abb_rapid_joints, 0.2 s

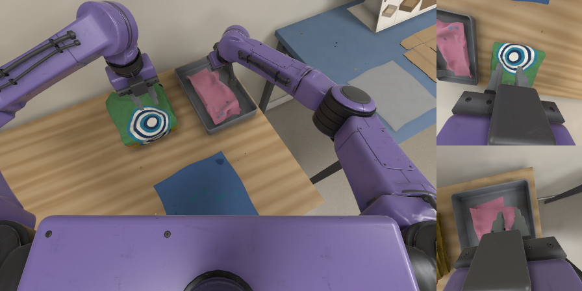R joints 72 8 98 53 -102 -62 38, 700 8 66, 47 25 -85, 46 -89 -1, 24. L joints 75 54 112 118 -48 -128 -45, 440 190 202, 0 0 -100, -46 89 0, 30. Torso joints 744. Base. Head 0 66. Camera 109 0 657, 41 0 -91, 0 -100 0
T_ROB_R: MoveAbsJ [71.6,7.8,98.0,52.5,-101.9,-61.7,38.1], vmax, fine, tool0;
T_ROB_R: g_MoveTo 24.1;
T_ROB_L: MoveAbsJ [75.0,53.9,111.7,117.8,-47.6,-128.3,-45.0], vmax, fine, tool0;
T_ROB_L: g_MoveTo 29.9;
Set_torso [744.3];
Set_base [0.0,0.0,0.0];
Set_head [0.1,66.1];

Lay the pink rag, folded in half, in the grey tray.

T_ROB_R: MoveAbsJ [70.4,3.4,97.8,44.1,-101.8,-56.5,32.6], vmax, fine, tool0;
T_ROB_L: MoveAbsJ [75.1,53.9,111.7,117.9,-47.6,-128.3,-44.9], vmax, fine, tool0;
Set_head [0.1,65.9];
